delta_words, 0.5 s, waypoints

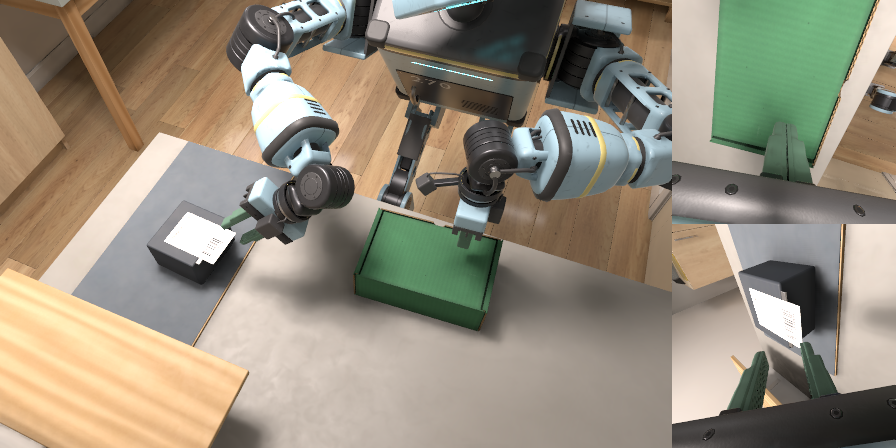R -210 797 535, -79 62 4, 59 77 -22, 35. L 188 811 512, -4 100 -9, 33 9 94, 0. Base. Camera 941, -4 83 56, 100 5 0

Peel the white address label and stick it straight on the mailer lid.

R right 0 L right 27 down 1 near 71 tipaway 5 tipright 2 open 1 B500500500
